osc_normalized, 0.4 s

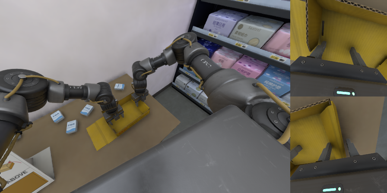R 500 -180 35, -1 3 -100, 23 -97 -3, 47. L 459 12 15, 1 0 -100, 22 -98 0, 76. Base. Camera 114 -31 666, 54 -26 -80, -44 -90 0

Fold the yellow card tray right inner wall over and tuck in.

[0.008, -0.025, -0.033, -0.017, -0.008, 0.006, 0.16, -0.003, -0.005, 0.006, 0.000, 0.000, 0.000, -0.39, 0.000, 0.000, 0.000]
